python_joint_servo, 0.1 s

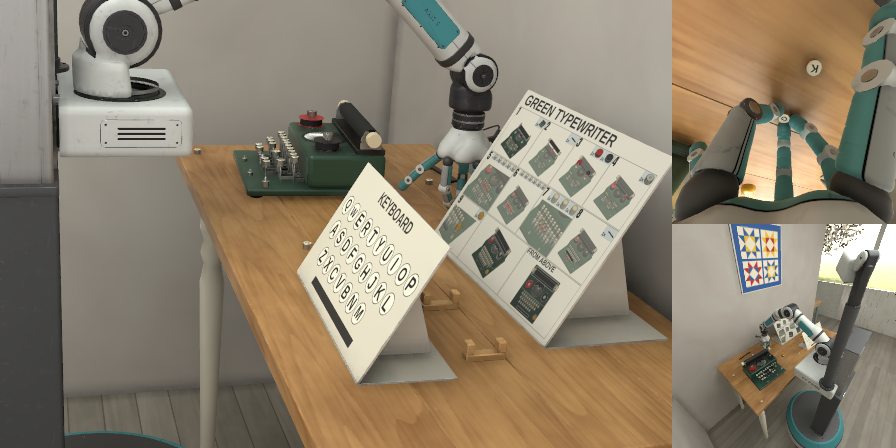R joints -3 53 80 0 47 119, 687 38 15, 0 0 -100, -43 -90 0, 12, tips 0 -14 146, 110 -36 132, 8 11 146, -8 11 146, -111 -36 131. Torso joints 669. Base. Camera -42 -1616 580, 27 91 -33, 96 -26 7
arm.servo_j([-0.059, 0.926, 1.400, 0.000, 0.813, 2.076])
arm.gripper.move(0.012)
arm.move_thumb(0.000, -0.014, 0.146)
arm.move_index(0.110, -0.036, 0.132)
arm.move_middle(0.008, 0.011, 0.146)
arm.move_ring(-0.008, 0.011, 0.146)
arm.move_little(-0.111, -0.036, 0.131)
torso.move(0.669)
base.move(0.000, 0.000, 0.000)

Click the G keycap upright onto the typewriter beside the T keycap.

arm.servo_j([-0.060, 0.883, 1.424, 0.003, 0.825, 2.026])
arm.gripper.move(0.000)
arm.move_thumb(0.000, -0.009, 0.145)
arm.move_index(0.105, -0.034, 0.137)
arm.move_middle(0.005, 0.007, 0.145)
arm.move_ring(-0.005, 0.007, 0.145)
arm.move_little(-0.105, -0.034, 0.136)
